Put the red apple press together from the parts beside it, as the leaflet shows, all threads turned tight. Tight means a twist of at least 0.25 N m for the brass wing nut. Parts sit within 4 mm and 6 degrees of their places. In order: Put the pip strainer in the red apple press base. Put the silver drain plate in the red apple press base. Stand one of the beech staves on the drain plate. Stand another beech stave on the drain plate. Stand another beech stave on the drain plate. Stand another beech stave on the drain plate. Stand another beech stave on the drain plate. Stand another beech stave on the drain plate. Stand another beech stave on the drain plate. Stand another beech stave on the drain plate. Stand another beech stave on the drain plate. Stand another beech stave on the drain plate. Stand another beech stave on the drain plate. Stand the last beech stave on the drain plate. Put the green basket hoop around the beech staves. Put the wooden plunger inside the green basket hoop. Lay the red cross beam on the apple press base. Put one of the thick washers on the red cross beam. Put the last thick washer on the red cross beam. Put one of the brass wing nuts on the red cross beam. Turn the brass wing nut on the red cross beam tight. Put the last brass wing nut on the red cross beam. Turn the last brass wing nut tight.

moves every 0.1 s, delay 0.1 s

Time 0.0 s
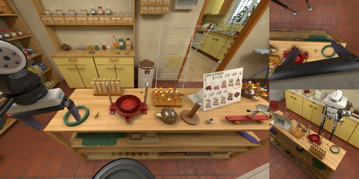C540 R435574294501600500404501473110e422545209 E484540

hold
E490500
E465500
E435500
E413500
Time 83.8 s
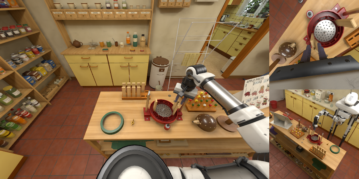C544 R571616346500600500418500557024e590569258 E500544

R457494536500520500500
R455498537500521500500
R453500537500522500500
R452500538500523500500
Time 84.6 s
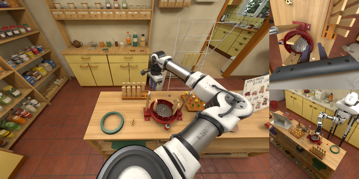C544 R531615379500600500470500595027e574563300 E500544

R457504534500520500500
R463509531500518500500
R470513526501515500500
R480516517501510500500
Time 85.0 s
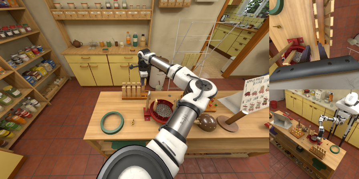C544 R514619392500600499497501600027e561564315 E500544

R491516507
R498513502
R500508500
R500503500
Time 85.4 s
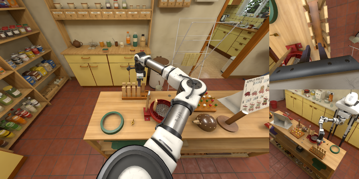C544 R512625394500600500500500600027e559567317 E500544

hold
R500500500
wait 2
R500506500
R500512499
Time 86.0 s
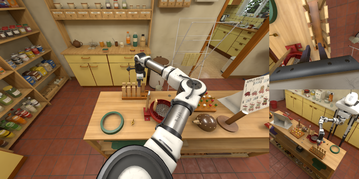C544 R512626394500600500500500600027e559567317 E500544

R500518499
R500522500
R500519500
R500512500
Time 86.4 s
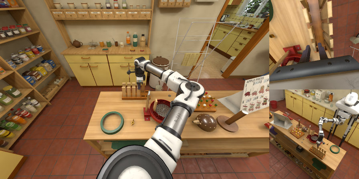C544 R512634394500600500500500600027e559571317 E500544

R500506500
R500503500
hold
hold
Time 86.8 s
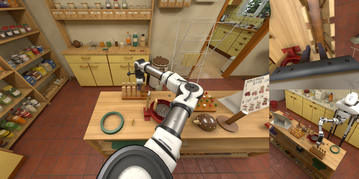C544 R512636394500600500500500600027e559572317 E500544

R500500500500500500473
hold
hold
hold
hold
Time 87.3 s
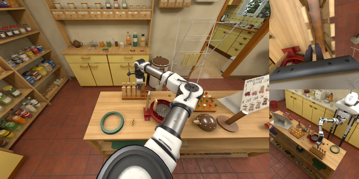C544 R512636394500600500500500600009e559572317 E500544

hold
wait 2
R500492500
R500483500
R501474500
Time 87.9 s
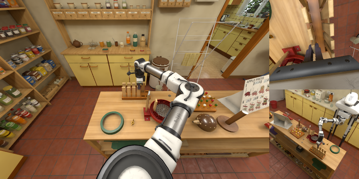C544 R512632394500600500500500600009e559571317 E500544

R504469498
R519471490500497500500
R536477481500493500500
R546483474500490500500
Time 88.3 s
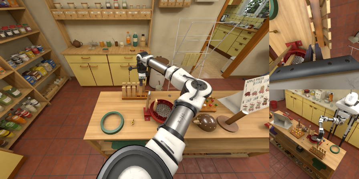C544 R520620390500600501495500600009e565565311 E500544

R550488471499489500500
R551490468499489500500
R550491465500489500500
R546491460500489500500e527502453
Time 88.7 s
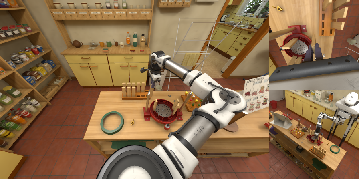C544 R542616376500600501478499598009e578563293 E500544

R542491456499489500500
R537491452499489500500
R533492449499489500500
R530494449500490500500
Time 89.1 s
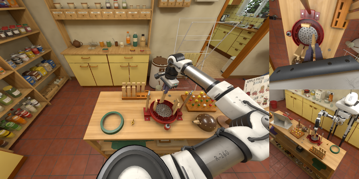C544 R558612355500600500462500593009e587563270 E500544

R527497451500490500500
R522504458499492500500
R516510468499494500500
R509514482499496500500
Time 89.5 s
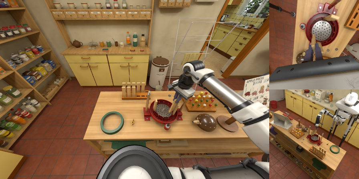C544 R568613337500600500451500587009e590566250 E500544

R503515494
R500511500
R500506500
R500502500
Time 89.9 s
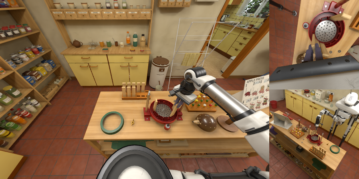C544 R569618335500600500450500587009e591568248 E500544

hold
hold
R500505500
R500512499
R500517499
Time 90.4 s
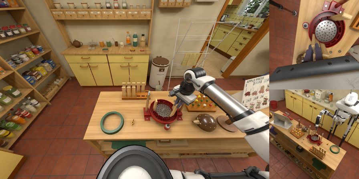C544 R569619335500600500450500587009e591570248 E500544

R500519500
R501517500
R500512500
R500507500
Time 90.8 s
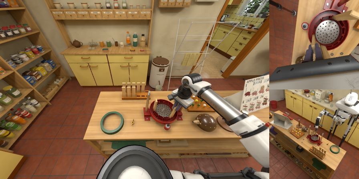C544 R569627335500600500450500587009e591573247 E500544

R500504500
hold
hold
R500502500500500500515
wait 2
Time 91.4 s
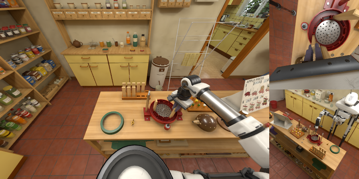C544 R569628335500600500450500587009e591573248 E500544

hold
hold
hold
R500495500
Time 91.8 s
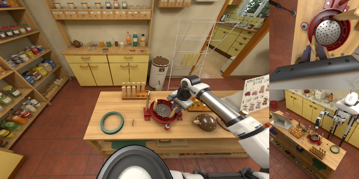C544 R569628335500600500450500587024e591574247 E500544

R500487500
R500480500
R501476500
R494477511500502500500
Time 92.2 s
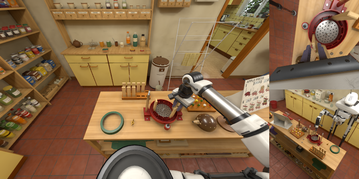C544 R569620335500600500450500587024e591570247 E500544

R481483531500506500500
R471489546500509500503
R468495550500511500500
R467498550500511500500
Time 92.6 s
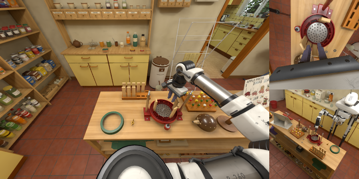C544 R559615352500600500461500592024e588565267 E500544

R467499552500511500500
R467500553500511500503
R466501554501511500500
R466501553501511500500
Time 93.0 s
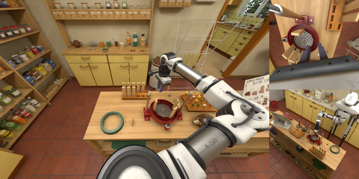C544 R544615375500600499477501597027e579563292 E500544

R467501552501511500500
R469503551501510499500
R470505549501509499500
R473509543501509500500
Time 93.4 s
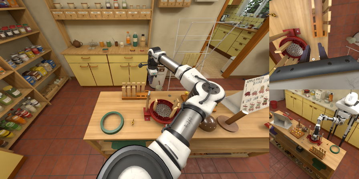C544 R530616397500600500492500600027e562564313 E500544

R478513536501508500500
R485516526501505500500
R493518513500502500500
R500514504
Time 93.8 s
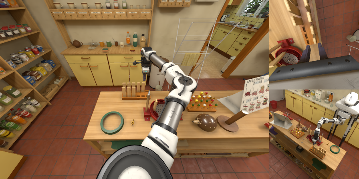C544 R523622408500600499500501600027e551568323 E500544

R501508500
R501504499
hold
hold
